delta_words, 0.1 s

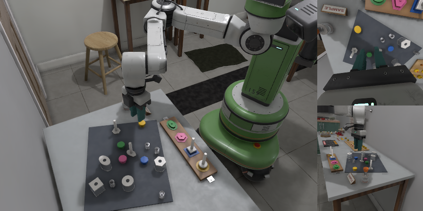R -72 660 622, 0 100 0, 72 0 -69, 27. Base. Camera 802, 0 70 71, 100 -1 0

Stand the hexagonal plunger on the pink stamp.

R left 49 down 4 away 16 tipaway 0 B500500500
